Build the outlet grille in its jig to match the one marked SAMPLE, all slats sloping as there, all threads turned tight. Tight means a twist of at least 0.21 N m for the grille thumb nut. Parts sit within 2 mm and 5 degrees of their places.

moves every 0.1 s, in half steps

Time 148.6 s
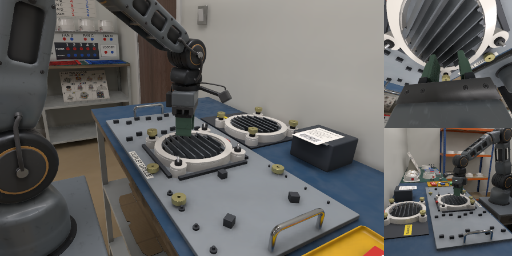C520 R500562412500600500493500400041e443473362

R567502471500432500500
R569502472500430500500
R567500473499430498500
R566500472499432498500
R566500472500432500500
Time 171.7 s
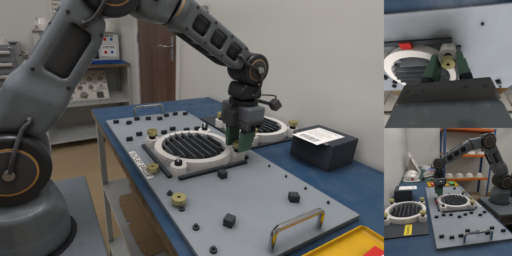C520 R532568405498600499566501424035e466483369

R500500500502388499500
R500500500502386499500
R500500500501386502500
R500498500501388502500
R500500500503388500500
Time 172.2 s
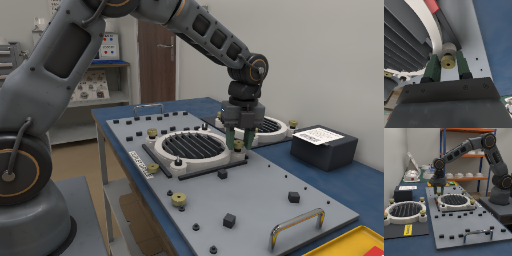C520 R532568405498600499598502522035e466483369

R500500500503396500465
R502500499500434500500
hold
hold
hold
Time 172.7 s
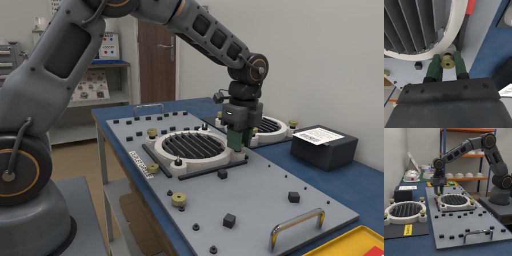C520 R533568405498600499575502566027e466483369

hold
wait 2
R498500501500548500500
R498502501499596498500
R500502500499612498500
R500502500497614500500
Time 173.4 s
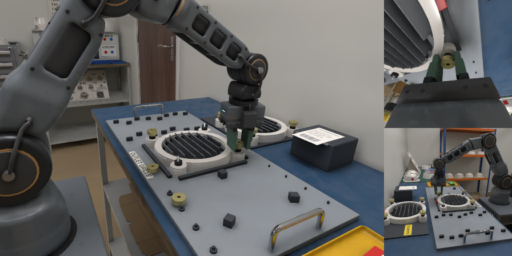C520 R533568405498600499599502515027e466483368

R500502500498616501500
R500502500498614501500
R500502500497614500500
R500502500497614500500
R500502500499614498500
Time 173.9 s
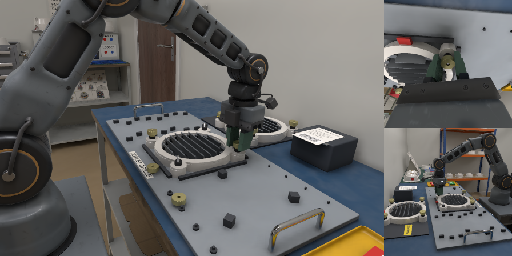C520 R532568405498600499568501426027e466483369

R500502500499616498500
R500502500497616500500
R500502500497614500500
R500500500497614500500
R500500500497614500500
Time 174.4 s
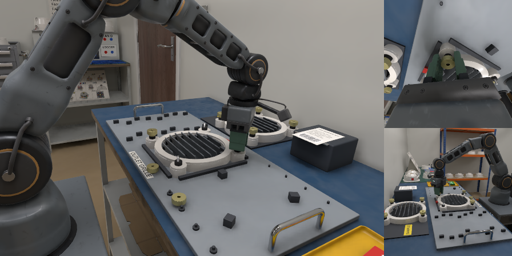C520 R532568405498600499456499410027e466483369

R500500500497614500500
R500500500497608500500
R500500500500568500500
R499500498500524500500
hold
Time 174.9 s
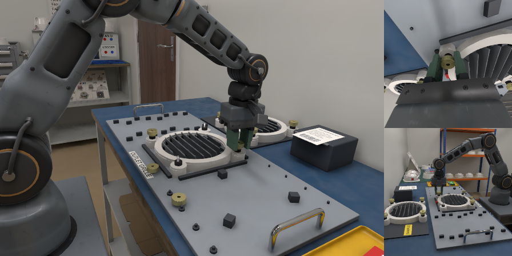C520 R532568405498600500407498462027e466483368

hold
R500500500498524501500
R500500500498542501500
R500500500500530500500
hold
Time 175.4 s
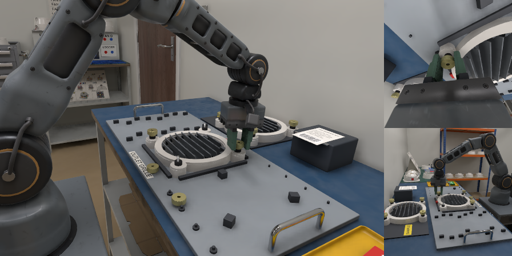C520 R532568405498600500402498480027e466483369

hold
R499500498498502501510
hold
hold
hold
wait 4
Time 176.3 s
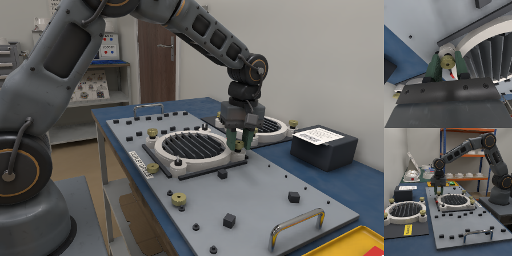C520 R532568405498600499402498481030e466483369

hold
hold
R500498500
R500482500
R499466498500498500504
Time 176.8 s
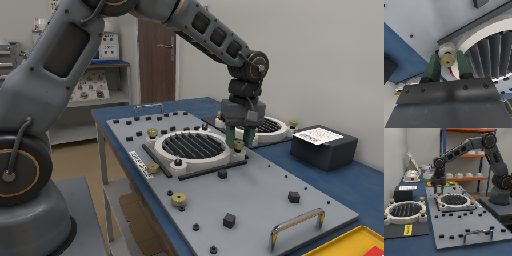C520 R532566405498600499402498482037e465482368

R493468492500484500500
R487480482502466499500
R479492470502448499500
R474496464500434500500
R472498461500428500500
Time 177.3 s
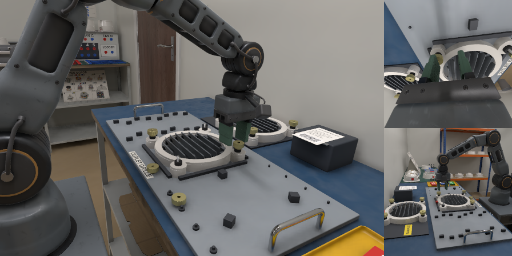C520 R527562398499600499419498441041e460478364

R472500461501426502500
R472500461501426502500
R472502461500428500500
R472500461500428500500
R472500461500426500500
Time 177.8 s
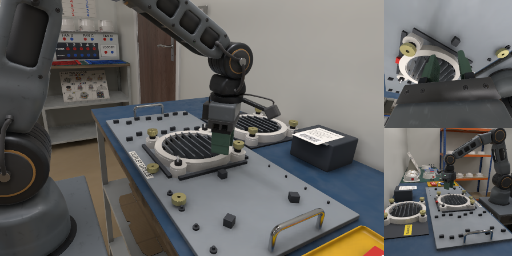C520 R519562387499600500476499403041e451474358

R472500461500426500500
R472500461500426500500
R472500461500428500500
R472500461500428500500
R472500461500426500500
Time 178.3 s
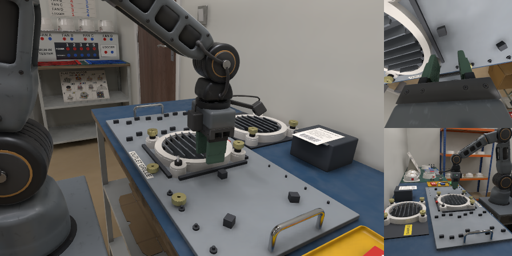C520 R511562377499600500544500410041e442471353

R472502461500426500500
R472502461500428500500
R472500461500428500500
R472500461500426500500
R472500461500426500500
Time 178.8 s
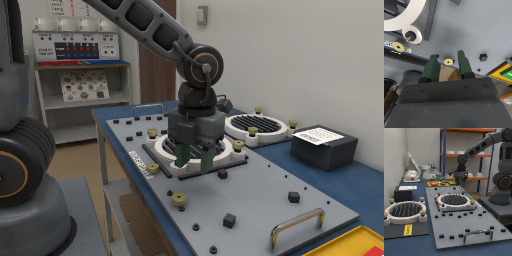C520 R503562366500600500592501460041e433470349

R472500461500426500500
R471504464497428500500
R475514469497440500500
R482526476500454500500
R490536485500474500500
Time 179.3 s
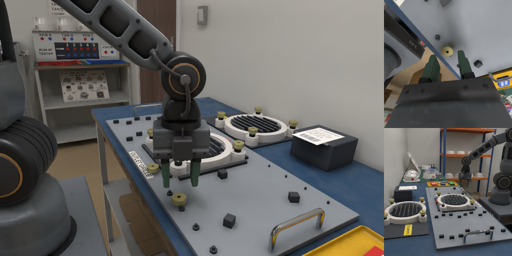C520 R496566358500600500599500514041e426470347

R496538495
R500526500500498500500
R500512500
R500504500
hold
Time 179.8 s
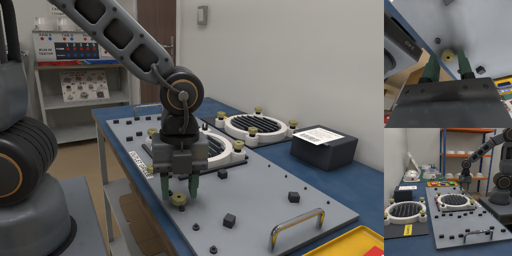C520 R496571358500600500599500516041e430470348

hold
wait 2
R500510500
R500520500498500501500
R502522499
R500518500500500500460
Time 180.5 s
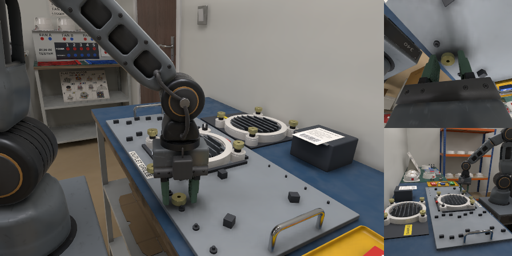C520 R496575358499600499599501516041e433470348

R500510500
R500504500
hold
hold
hold
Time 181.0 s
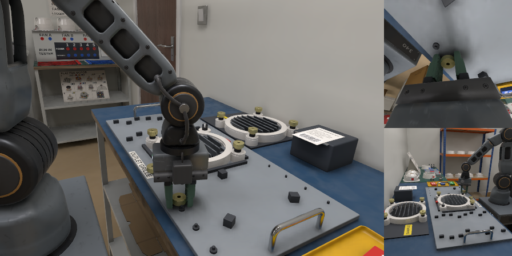C520 R496576358499600500599501516027e434470348

R500496500
R500478500
R500458500
R500442500
R500438503500496500500
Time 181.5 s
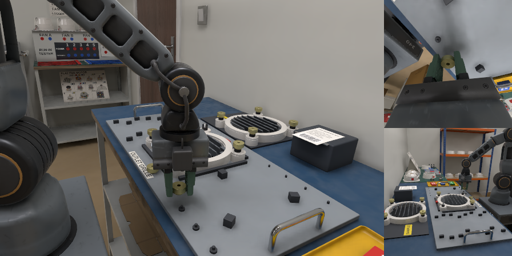C520 R496568357500600500599501516027e427470347

R500452516500474500500
R499470530500450500500
R499486541500432500500
R497496545500422500500
R497500548501418502500
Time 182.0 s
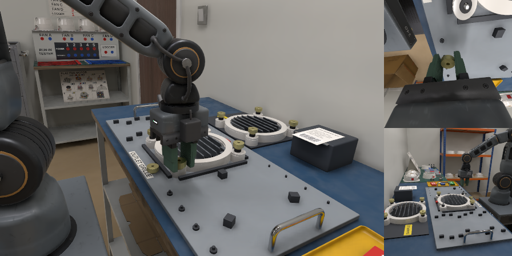C520 R496561366500600499579501561027e424470346

R498500549501418502500
R497500548500418500500
R497500548500418500500
R497500548503418500500
R498502547503422500500
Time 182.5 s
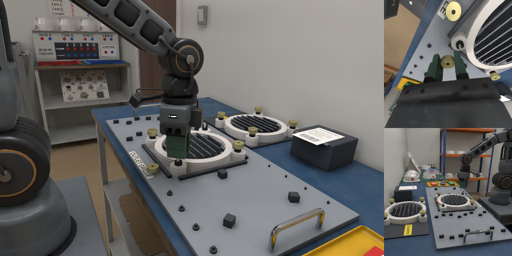C520 R495561378500600499520501598027e428470347

R497508537501438502500
R498512525500456500500
R499510514502478499500
R498506504
hold
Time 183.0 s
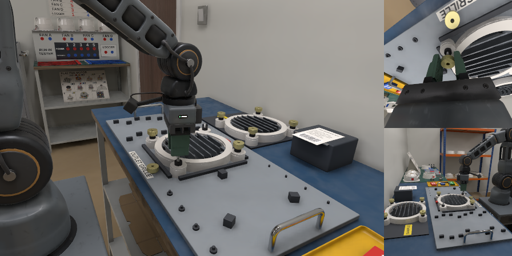C520 R495563385500600500477500597027e431470349

hold
hold
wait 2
R500502500498500501500
R502506499500500503500
R502510499500500503500
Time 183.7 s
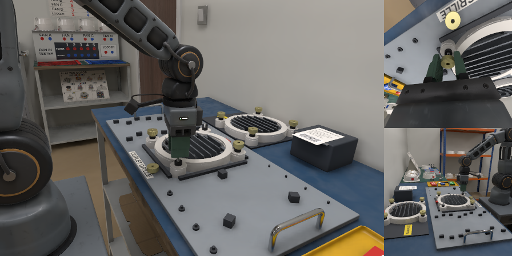C520 R495564385498600500478500598027e432470350

R500510500
R500510500
R500510500
R500510500
R500508500
